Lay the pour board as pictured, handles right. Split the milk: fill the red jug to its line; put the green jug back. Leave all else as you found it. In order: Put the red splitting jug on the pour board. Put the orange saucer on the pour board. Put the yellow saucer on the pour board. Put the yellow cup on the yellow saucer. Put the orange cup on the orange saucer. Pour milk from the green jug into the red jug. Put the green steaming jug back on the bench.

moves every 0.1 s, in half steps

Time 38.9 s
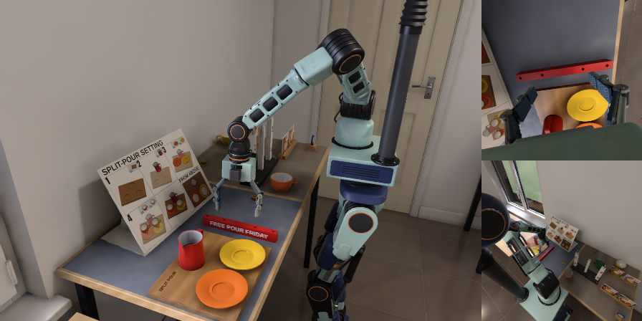C525 R496659501497600496596501471120e565532492

R477458619498528500500
R478458614498526500500e474474545
R476458617496528501500e473478543
R477458619496528501500
R476458617498528500500
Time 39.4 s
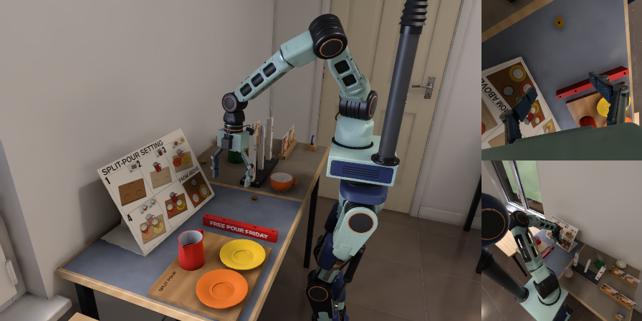C525 R490648532495600493585501448120e558524506

R477458619498528500500
R477464620498528500500
R479470620497528503500e464500548
R480478624497530503500
R482484625499530502500
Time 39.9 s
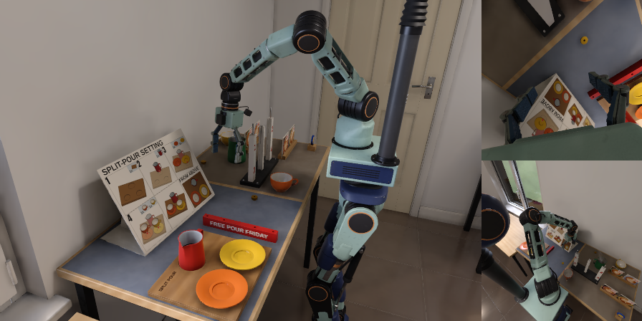C525 R484639565492599492568500427120e548522520

R484494625499530504500
R486502623499530504500
R488508624499530504500e451526561
R489510626499530504500e452530565
R491512626499528504500e455532570
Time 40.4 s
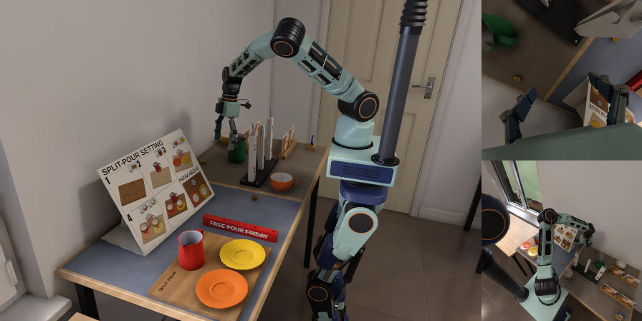C525 R481640596487599493547500412120e535528537

R491512626499528506500e460534573
R491514627501530506500
R493512625501530504500
R493512625501530506500
R494512625499530506500
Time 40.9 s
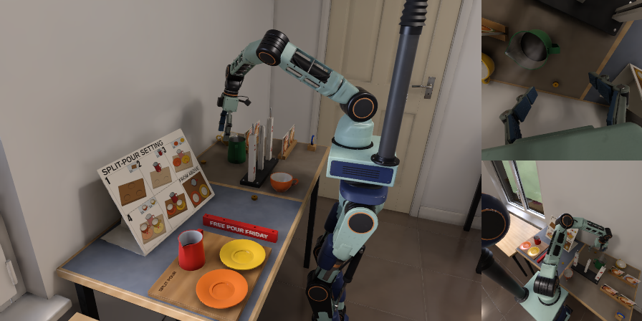C525 R479644630482598496521500402120e525538560

R497512626501530506500e485546584
R499512628501530506500e489550585
R499514628501528506500e498550587
R501514627501528506500e505552589
R501518627503530505500
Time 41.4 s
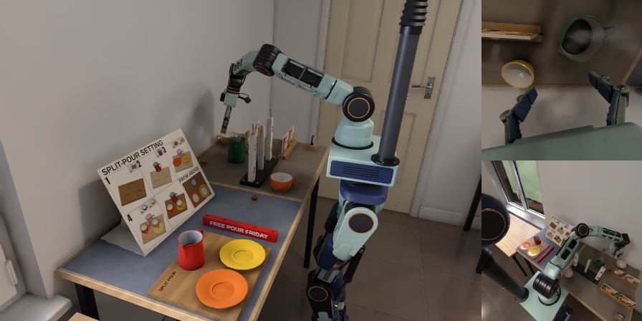C525 R479648664477597500494499400120e524552585

R501522625504530507500
R501524619504528507500
R503524608503526505500
R500520580503518505500
R500516551503512503500
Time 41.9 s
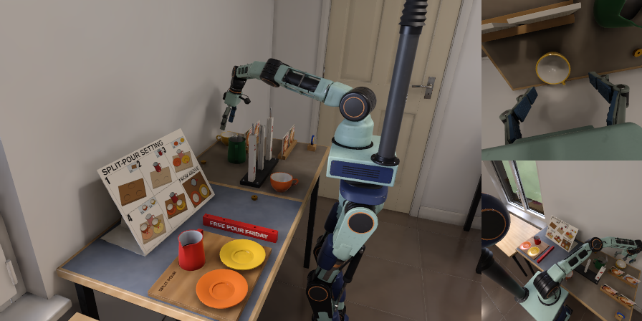C525 R481654695475596507470499405120e532569609

R498506525
R496500509502502501500
hold
hold
hold
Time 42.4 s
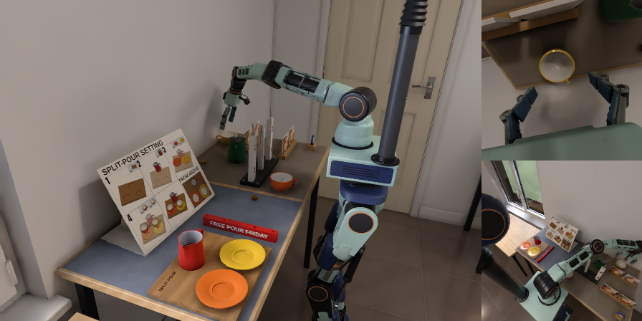C525 R480655697474596508468500405120e533571612

hold
R506518501500498500500
R513538503500496500500
R514554505e498530500
R507558504500498502500
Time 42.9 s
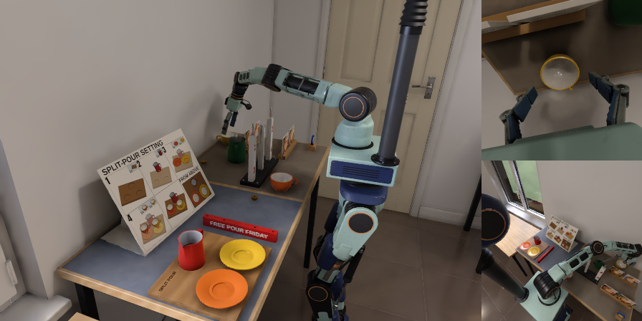C525 R483663698474596508470500405120e533574612

R502552500
R500538502
R500520500
R500506500
hold
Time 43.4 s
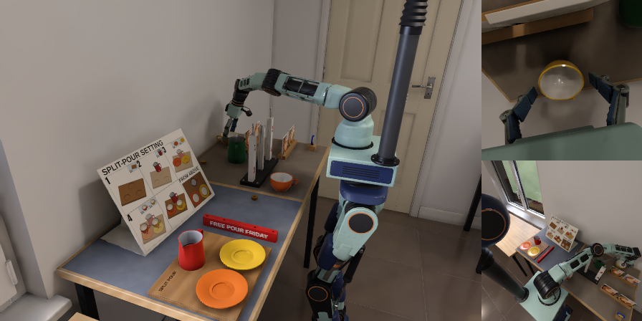C525 R483670698473596508470500405120e533579613

R500500500500500500460
R500500500500500500460
R500500500500500500460
R500500500500500500463
hold
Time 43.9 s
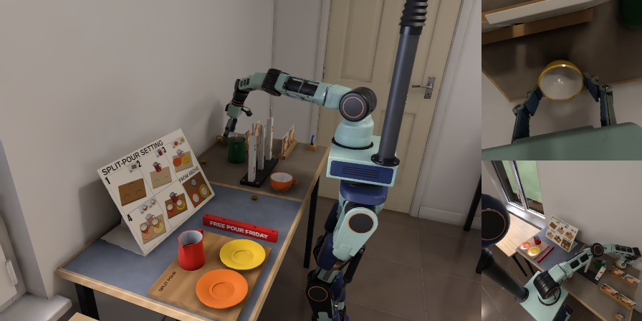C525 R483670698473596508470500405092e533579613

hold
hold
hold
R500480498500498500500
R501454494500496500500
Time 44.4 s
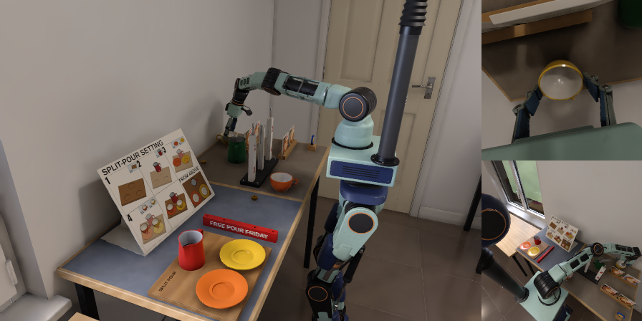C525 R483668698473596508471500404092e533578613

R501422479500488500500
R503406462500478498500
R504398448500466498500
R507398433500456498500e491420453
R507406416498446499500e494424448
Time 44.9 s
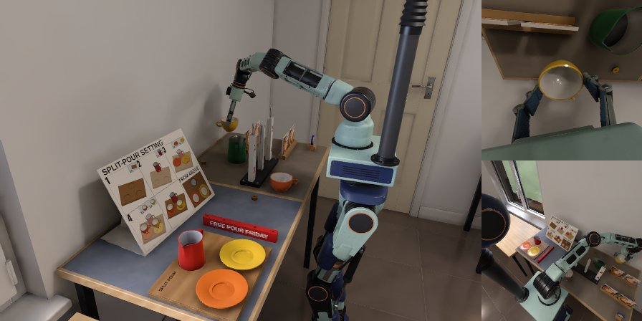C525 R483645687472596502495501400092e531559603

R506416404498438499500e498428447
R508430395498432499500
R509438389498428499500
R508446387497426497500
R510448385497424497500
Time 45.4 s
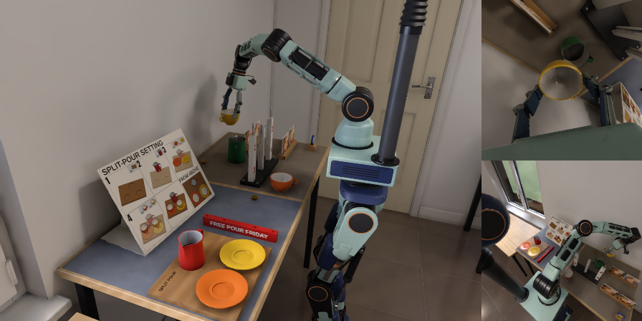C525 R485626656478596484561501421092e531540588

R510450385498424499500e511450442
R509450383498424499500e512454440
R509452383497422497500e514458439
R510452385497424497500
R510450385498422499500
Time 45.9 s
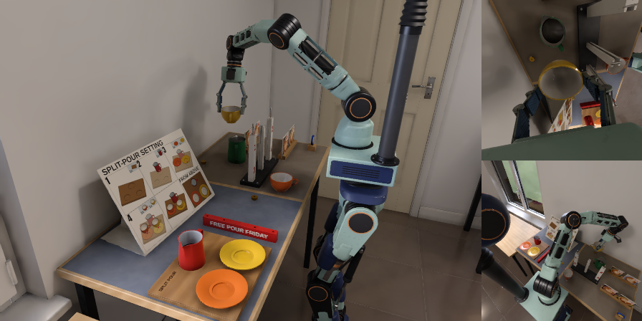C525 R488613625494596474598500479092e536526571

R510450385498422499500
R510450387498424499500
R510452385500424498500
R510458385500422498500e533470439
R509466381498420499500
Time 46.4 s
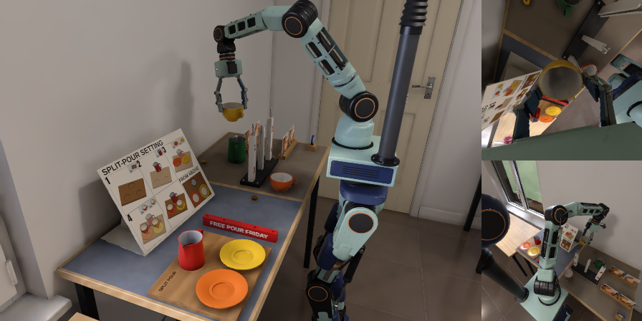C525 R490601593513596477587500549092e545515554

R506484379498420499500
R507504381500420498500
R507526383500422498500
R506544388500424498500
R506560396500430498500
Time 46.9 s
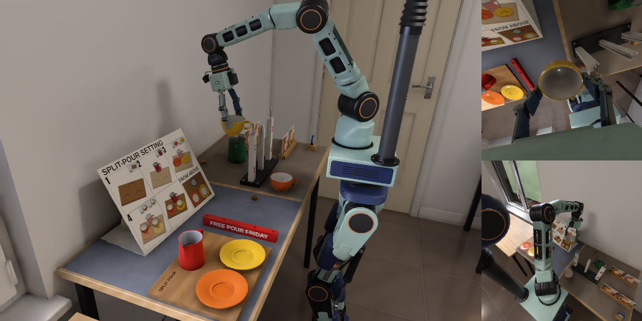C525 R492607562526596492532499595092e553511541

R505568400498434500500e501510451
R506574402498436500500
R504574404500436500500
R505572406500436500500
R504574404500436500500
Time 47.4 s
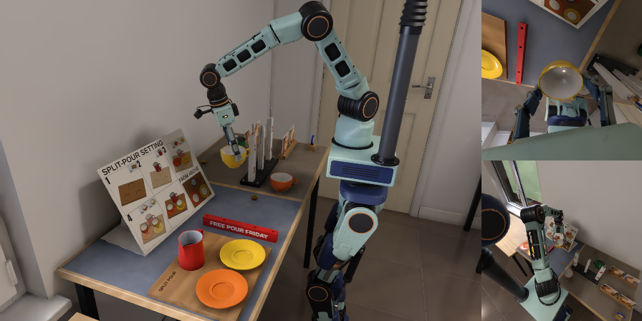C525 R494627536527596509471500596092e552515528

R504574404498438500500
R505572406498438500500
R503570409498440500500
R503562417500446500500e498534447
R501546436500458500500
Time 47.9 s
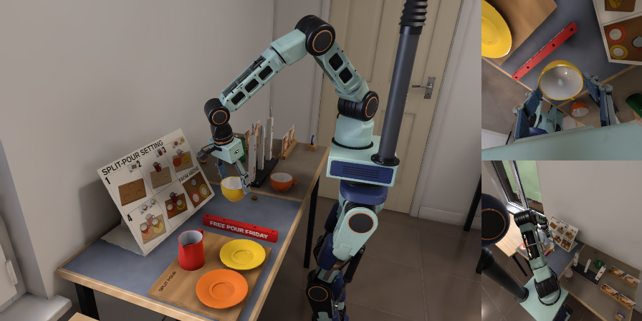C525 R496646512519596521425500567092e550524514

R502530458498474500500
R502514481498488500500
R499504496
hold
hold
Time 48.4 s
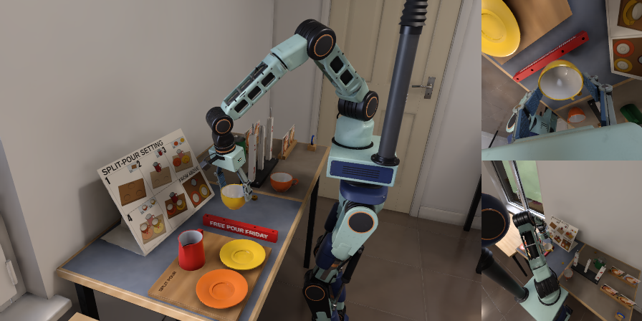C525 R496649508517596522420500560092e550526511

hold
B499503500
B496509500
B493515500
B490521500
B488526500
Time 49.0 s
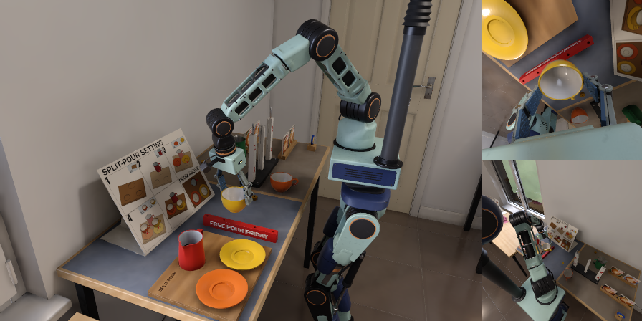C525 R496649502517596522420500560092e551526505

B486530500
B484533500
B483535500
B483535500
B484534500
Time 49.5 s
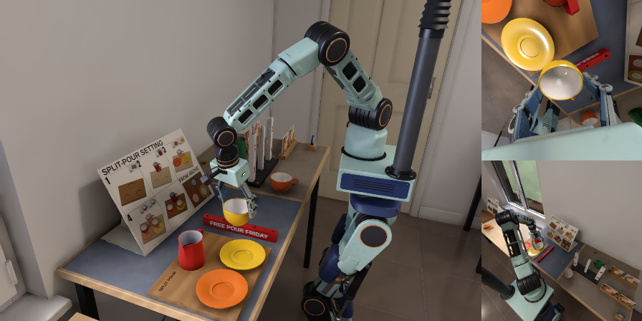C525 R499649482517596522420500560092e554526485

B485533500
B487530500
B488526500
B490521500
B493515500
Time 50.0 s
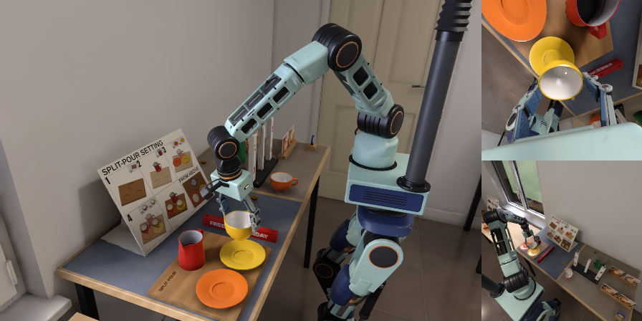C525 R500649466517596522420500560092e555526468

B496509500
hold
hold
R500500502
R502512500
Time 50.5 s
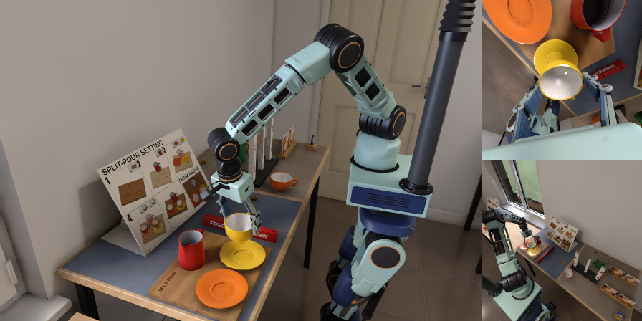C525 R501649463517596522420500560092e556526466

R503524497
R501530498
R500530500
R500528500
R502522500
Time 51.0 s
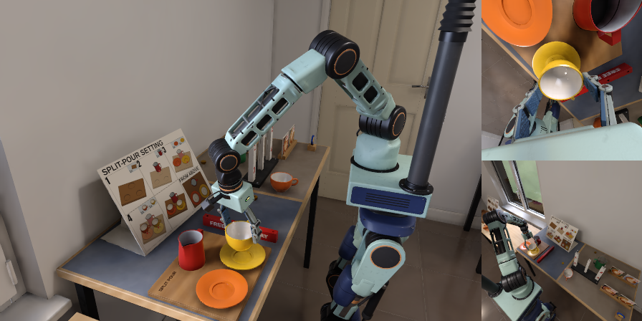C525 R501657463517596522420500560092e553530464

R500512500
hold
R500498500
hold
hold
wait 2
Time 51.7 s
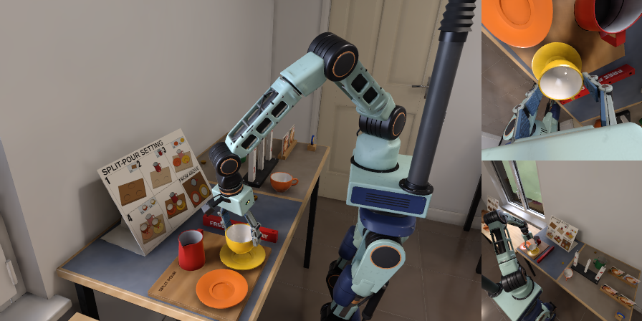C525 R501659463517596522420500560092e552531464

R505508497
R509518496
R507522496
R501520498
R500516500
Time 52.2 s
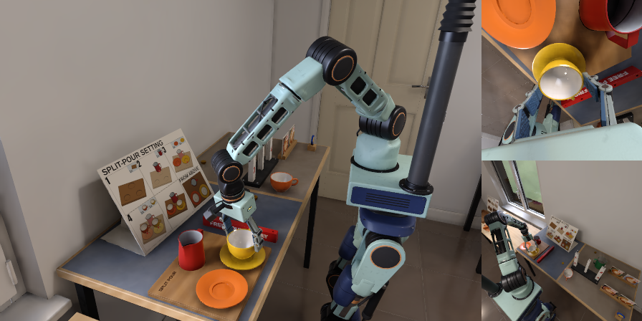C525 R503663462517596522420500560092e551533462

R500512500
R500506498499498502500
hold
R502498500500500500500
hold
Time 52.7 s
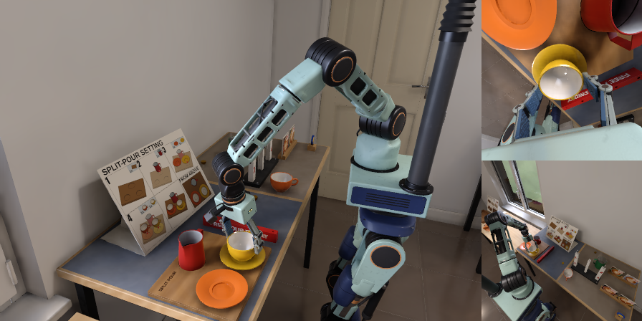C525 R503665462516596522420500560092e551534462

hold
hold
R500500500500500500528
hold
hold
hold
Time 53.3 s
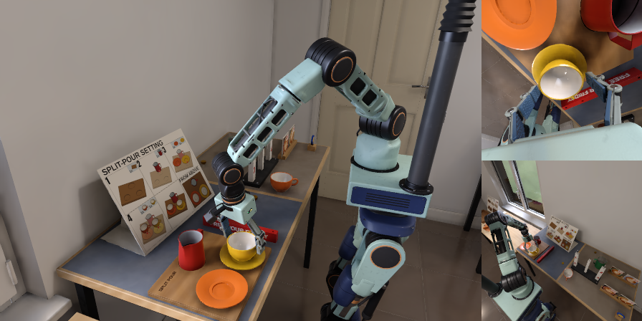C525 R503665462516596522420500560116e551534462

hold
hold
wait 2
R500478502
R501456506
R510440526499506502500
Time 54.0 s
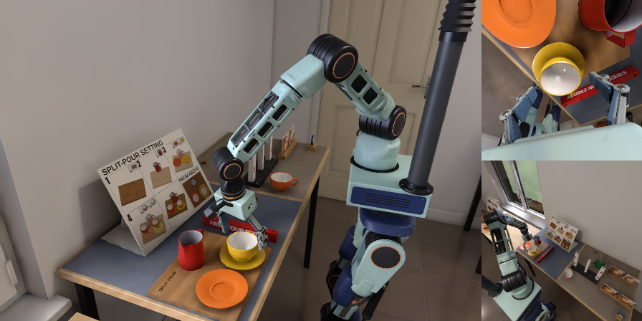C525 R503660462516596522420500560120e553531464

R521444555497510503500
R528462586497514503500e527444545
R536484609495518505500e520454549
R540496616495522505500
R542498616495522505500
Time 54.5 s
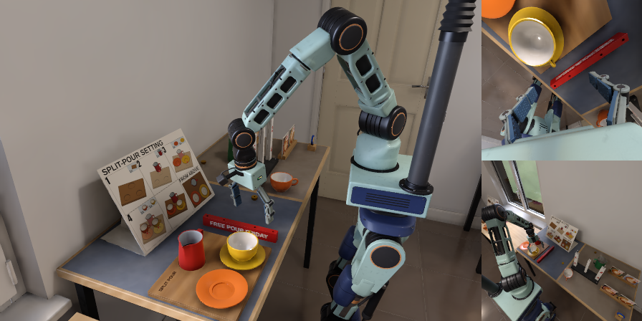C525 R511652486514598516430499571120e559517477

R540500618495520505500
R542500617496520507500
R540500616497520507500
R542500616497522505500
R540500616495522505500e504486561
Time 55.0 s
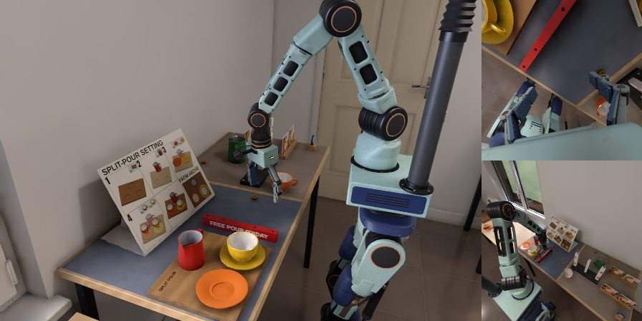C525 R522651518510599509445498584120e561509495

R540500616496520507500
R542500616497520507500
R540500616497520507500
R540502618497520505500
R540504618497520505500
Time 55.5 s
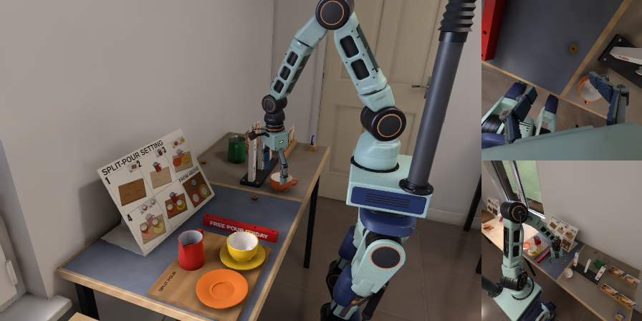C525 R532652549505600503462499592120e563507515

R538506610497520507500
R536510598497518507500
R526514574499514504500
R515514546500508502500
R505508521502504501500
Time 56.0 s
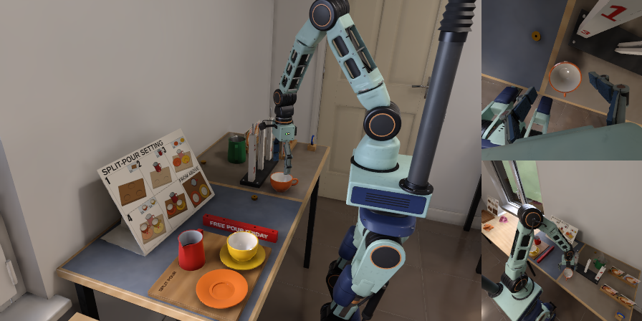C525 R540654572500600499475501597120e563509532

R502504508
hold
R500500498500500500500
hold
hold
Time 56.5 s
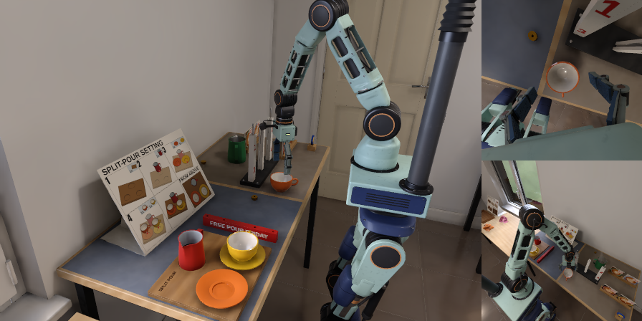C525 R541655573500600500476500597120e563510533

R502518500
R504536501
R502550501e470528528
R502556500
R502550500
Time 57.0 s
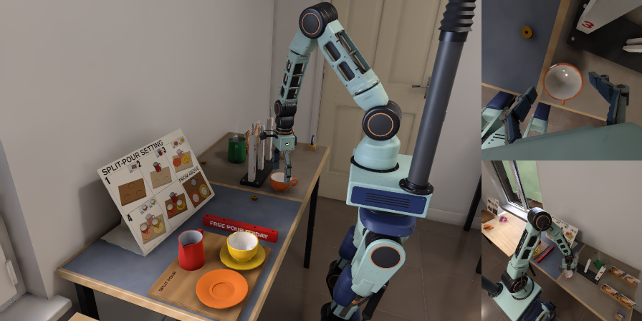C525 R541666573500600500476500597120e557515538

R500536500
R500518500
hold
R500500500
R500500500500500500460
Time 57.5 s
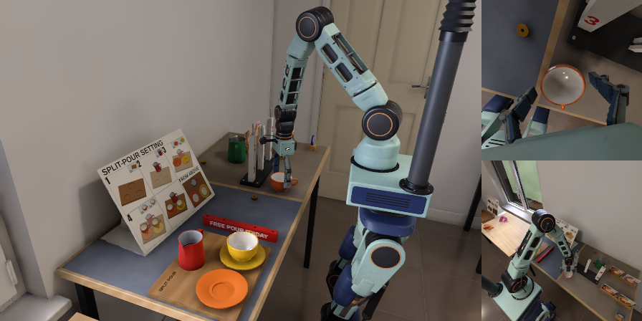C525 R541670573500600500477500597120e555518542

R500500500500500500460
R500500500500500500460
R500500500500500500461
hold
hold
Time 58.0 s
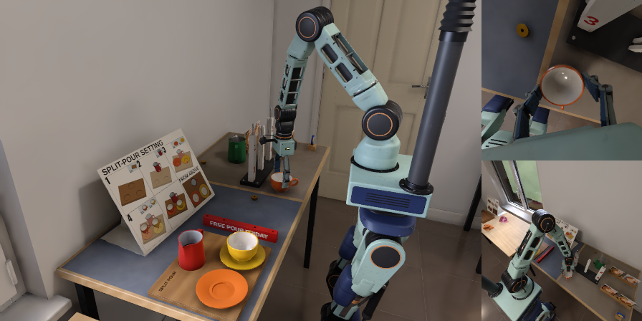C525 R541670573500600500477500597092e555518542

hold
hold
R499478494500498500500
R497456486500496500500
R486440458500490500500
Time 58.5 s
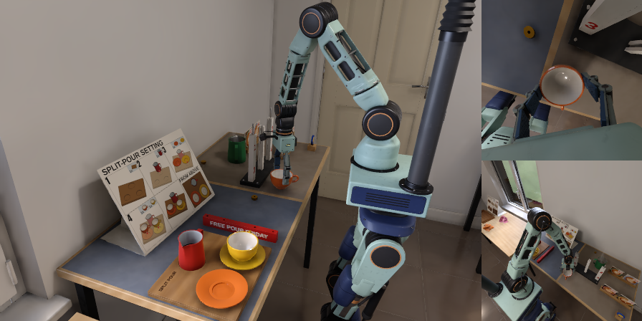C525 R541664571500600500474500597092e558515538

R472438426500484500500
R464444402500478500500
R460450392500474498500
R459454388500474498500
R459454388498474500500e537476430
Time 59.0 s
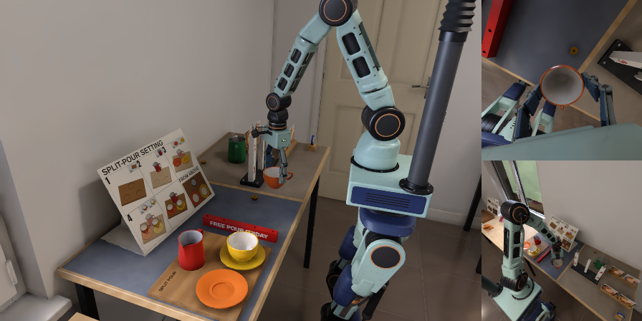C525 R531650543500600501454500589092e566505517

R459458386498474500500e537482440
R459464386498472500500e530488452
R456470385498472500500
R457474381498472500500
R457482381500472500500
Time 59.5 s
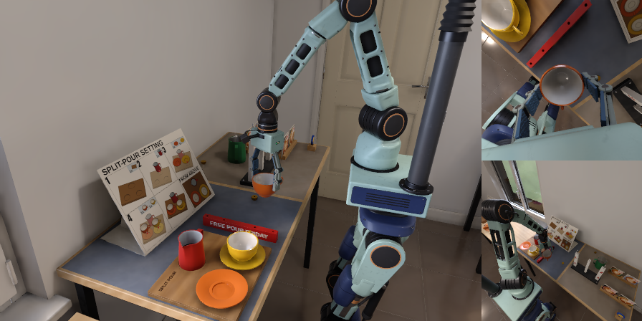C525 R519641512500600500432500574092e573502503

R455488381500472500500
R455494381498472500500
R455498379498472500500
R457500381498472500500
R455498379499470502500e478524450
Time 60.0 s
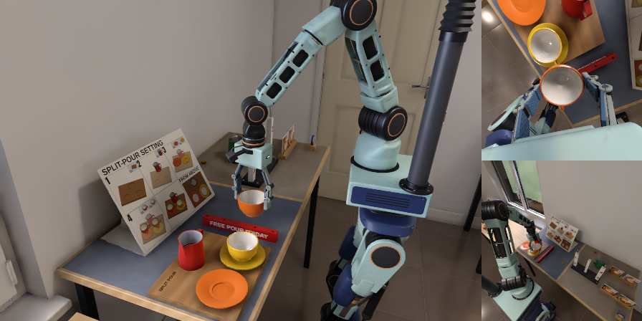C525 R507640479501600500415500553092e568506491

R455498381499470502500
R457498381498472500500
R455500381498472500500
R455504379499472502500
R457514381499472502500
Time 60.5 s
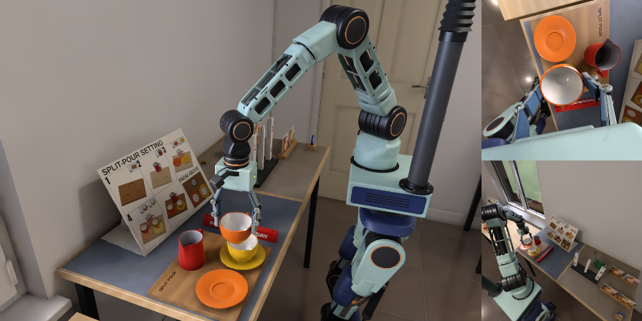C525 R496641447500600500404500529092e560515477

R458524384500474502500e465562440
R466542409500478502500e467562446
R477554436499484502500e470556460
R485552464496492501500
R492542481498496500500
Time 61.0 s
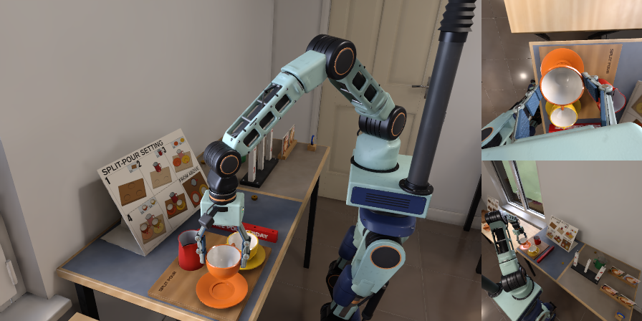C525 R489652428501600500401501514092e552531465

R494534493
R498528499
R498518500
hold
R500500500
hold
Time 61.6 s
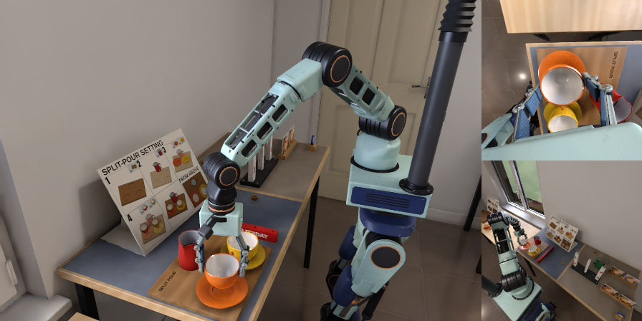C525 R489659427500600500401500513092e549535463

hold
R500510500
R500520498
R499524496
R500520498
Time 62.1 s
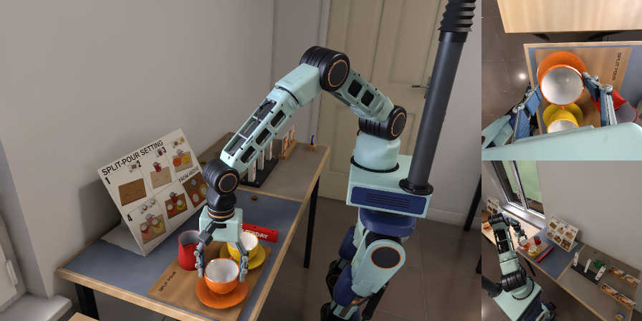C525 R489663426500600500401500513092e548538462

R500516500
R500510500
R500504500
hold
hold
hold
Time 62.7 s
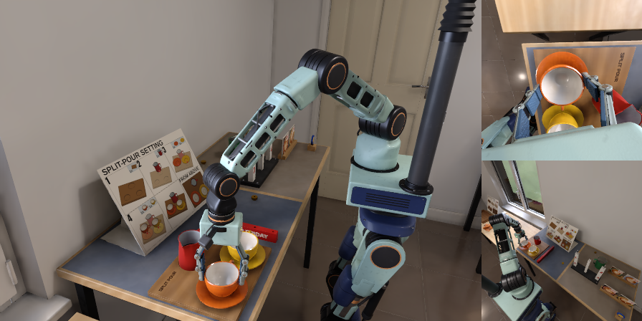C525 R489665427500600500401500514092e547539462

R500500500500498500528
hold
hold
hold
hold
